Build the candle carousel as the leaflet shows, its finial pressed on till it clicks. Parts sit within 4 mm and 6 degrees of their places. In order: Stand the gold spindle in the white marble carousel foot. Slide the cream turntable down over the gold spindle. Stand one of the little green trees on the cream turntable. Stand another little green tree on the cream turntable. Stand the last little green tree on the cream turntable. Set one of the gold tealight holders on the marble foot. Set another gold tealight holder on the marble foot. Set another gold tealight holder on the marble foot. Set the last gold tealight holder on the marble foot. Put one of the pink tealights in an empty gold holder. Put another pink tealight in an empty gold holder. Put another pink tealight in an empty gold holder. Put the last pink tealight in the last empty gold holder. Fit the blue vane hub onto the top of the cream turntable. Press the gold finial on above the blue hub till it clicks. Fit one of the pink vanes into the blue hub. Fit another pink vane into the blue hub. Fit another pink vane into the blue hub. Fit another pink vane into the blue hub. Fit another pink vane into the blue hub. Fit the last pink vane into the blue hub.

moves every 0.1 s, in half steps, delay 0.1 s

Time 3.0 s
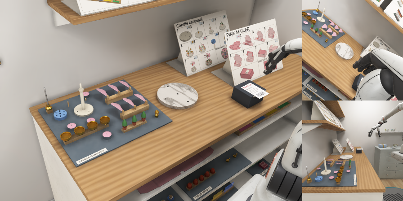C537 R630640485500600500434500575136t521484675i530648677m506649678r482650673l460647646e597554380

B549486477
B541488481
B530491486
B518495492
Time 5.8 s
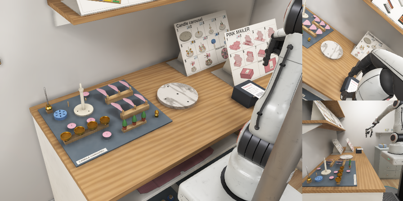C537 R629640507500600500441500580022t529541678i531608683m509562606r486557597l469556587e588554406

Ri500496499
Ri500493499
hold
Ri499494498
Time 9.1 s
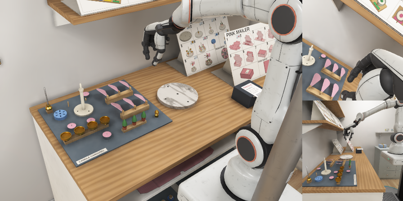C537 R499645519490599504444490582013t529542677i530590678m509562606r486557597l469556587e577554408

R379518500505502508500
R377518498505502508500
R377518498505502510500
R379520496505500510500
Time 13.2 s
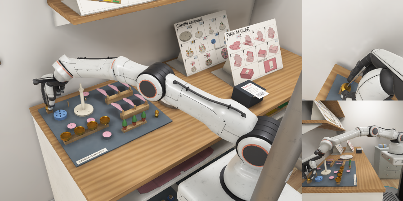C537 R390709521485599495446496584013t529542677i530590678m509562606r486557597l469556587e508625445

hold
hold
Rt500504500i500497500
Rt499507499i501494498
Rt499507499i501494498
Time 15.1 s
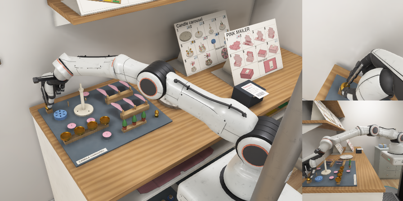C537 R390706521485599494446497584002t530550677i531584676m509562606r486557597l469556587e508623445

R504476500
R504482500
hold
hold
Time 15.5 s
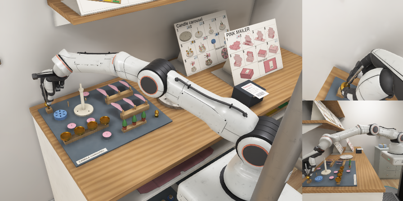C537 R390703521485599495446496584002t530550677i531585677m509562606r486557597l469556587e509621445

hold
R508482503
R515466513
R531458529
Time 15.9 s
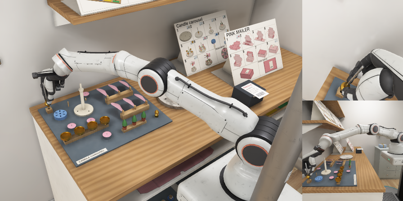C537 R391701522485599495446496584002t530550677i531585677m509562606r486557597l469556587e509621445

R550466543
R572472557
R586476562498498500500
R597480563
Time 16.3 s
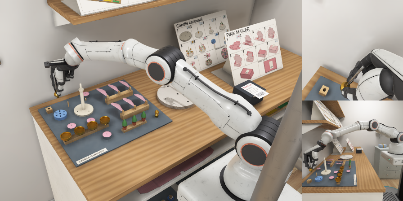C537 R403694532485599495446496584002t530551677i531585677m509562606r486557597l469556587e514612448

R605484562
R610488560
R610490554
R611494547
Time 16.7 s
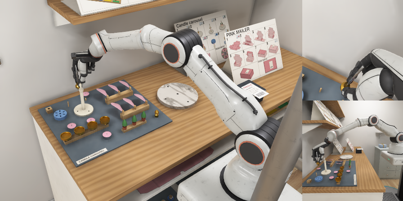C537 R428692546484599494446496584002t530551677i531585677m509562606r486557597l469556587e529597454

R615496545498500500500
R615496541
R616498537
R620500533
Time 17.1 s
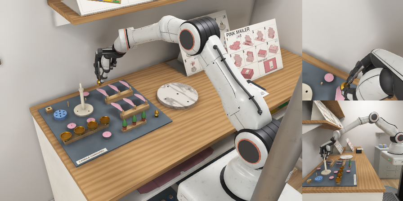C537 R453691555484599494446496584002t530551677i531585677m509562606r486557597l469556587e541588457

R619502529498500498500
R621502526
R621504522
R618506517498500500500
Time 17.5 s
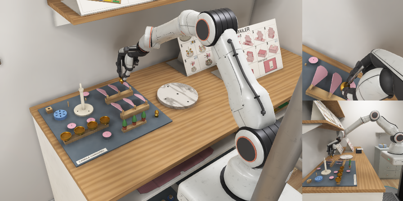C537 R479692561484599494446497584002t530551677i531585677m509562606r486557597l469556587e552582458

R620508514
R622508510
R619510507498500498500
R623512504
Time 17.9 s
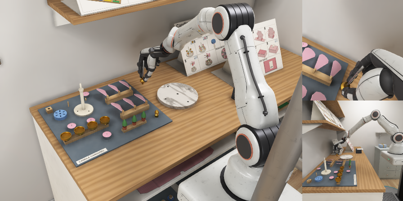C537 R505695563484598493446497584002t530551677i531585677m509562606r486557597l469556587e564578458

R617514503
R616518499
R612522495
R598522495
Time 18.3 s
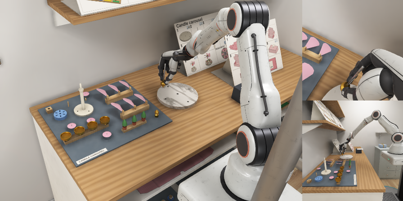C537 R527698563484598493446497584002t530551677i531585677m509562606r486557597l469556587e571577459

R578522494
R554524495
R536524497498500498500
R516514498
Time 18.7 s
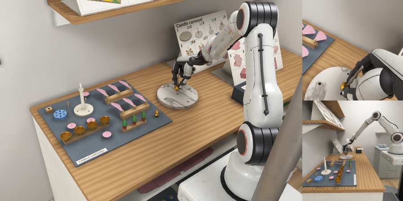C537 R543703563484598492446498584002t530551677i531585677m509562606r486557597l469556587e579578460

R506502497
hold
hold
hold
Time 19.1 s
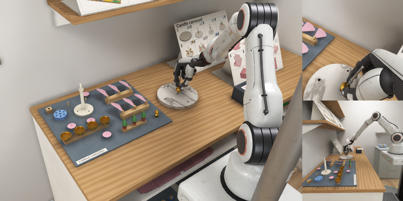C537 R544705563485598492446499584002t530551677i531585677m509562606r486557597l469556587e579579461

hold
R498496498
R496496496
hold
R500498498
hold
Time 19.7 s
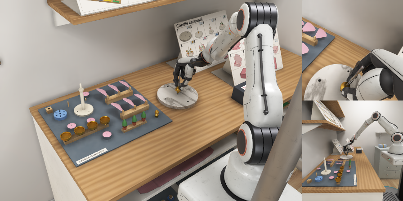C537 R543705562485598492446499584002t530551677i531585677m509562606r486557597l469556587e579579461

hold
R500504496
R499508494504498500500
R497510494
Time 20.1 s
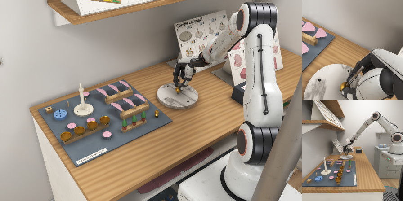C537 R543706562485598492446498584002t530551677i531585677m509562606r486557597l469556587e579579462

R500508496502500502500
hold
hold
hold
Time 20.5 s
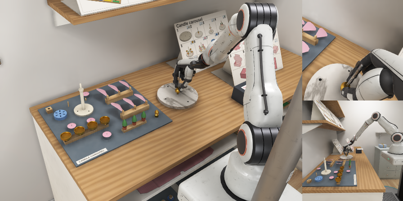C537 R543707562484598494445496584002t531551677i531585676m509562606r486557597l469556587e579579462

R500494498
R500486498
hold
R500492496
hold
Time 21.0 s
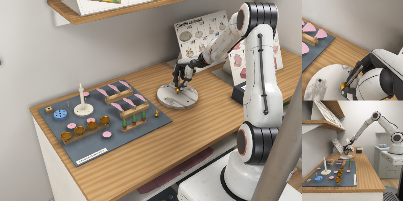C537 R543705562484599493445497584002t530550677i531585676m509562606r486557597l469556587e579578461

R502496498
hold
hold
hold
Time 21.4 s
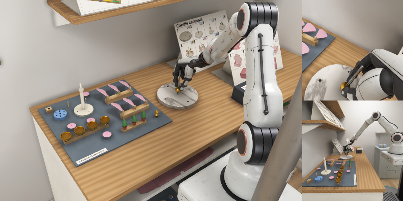C537 R543705562484599493445497584002t530550677i531585676m509562606r486557597l469556587e579578461

R502498498
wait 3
R500502498498500500500
R500506498496500500500
R500508498
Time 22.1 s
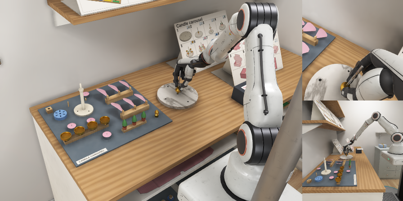C537 R543706562484598492445498584002t530550677i531585676m509562606r486557597l469556587e579579462

R500506498
R500504498
hold
hold
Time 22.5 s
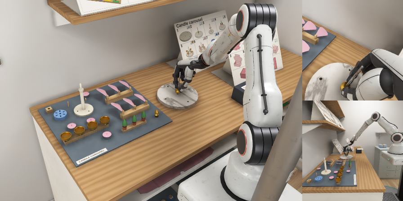C537 R543708562484598492445498584002t530550677i531585676m509562606r486557597l469556587e579580463

hold
R500506496
R500514496
R500516498
R502508500
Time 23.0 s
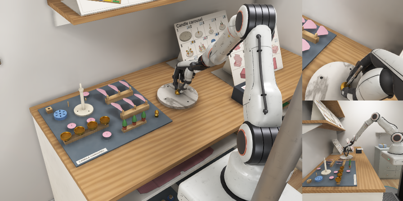C537 R543710562484598491445498584002t530550677i531585676m509562606r486557597l469556587e579581463

R502502498
hold
hold
Rt503496500i500503500
Rt505497499i499503500
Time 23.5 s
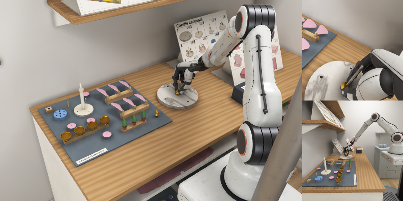C537 R543711562484598492446498584002t530551677i531585677m509562606r486557597l469556587e579581464

Rt507497499i499503500
R500500498t502496500i499503500
Rt496493500i500504500
Rt494495501i500502501
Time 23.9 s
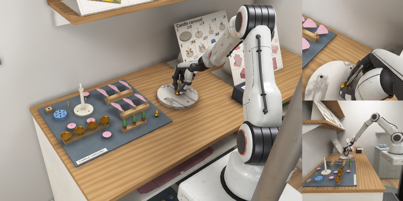C537 R543711562484598492445498584007t536547677i530589676m509562606r486557597l469556587e579581464

Rt495497500i500499500
Ri500497500
Ri500498500
Rt499500500
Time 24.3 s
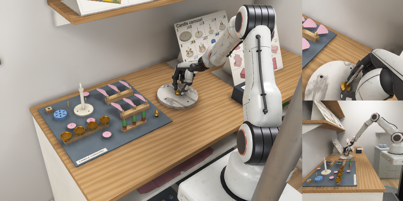C537 R543711562484598492445498584012t530542677i530589677m509562606r486557597l469556587e579581464

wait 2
R500494498i500501501
R500488498
R500476498
R500462498
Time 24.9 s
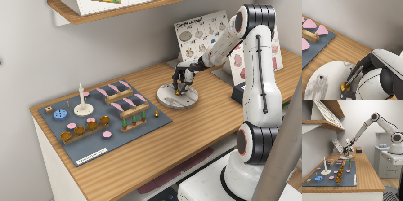C537 R543710562484598492445498584013t529542677i530590678m509562606r486557597l469556587e579580463

R500444498
R500430498
R500418498
R500414498
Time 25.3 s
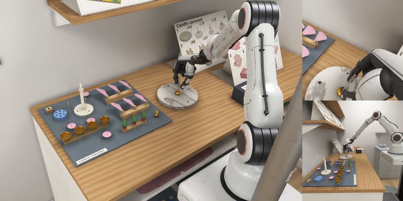C537 R543699562484598492446498584013t529542677i530590678m509562606r486557597l469556587e579576459

R502424498
R500440498
R500468498
hold
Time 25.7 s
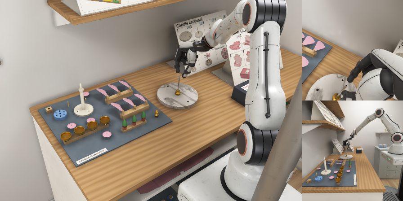C537 R543682562484598492446498584013t529542677i530590678m509562606r486557597l469556587e580570451

hold
hold
hold
Rt500499501i500503501m500500501
Rt498487503i501517504m499501516
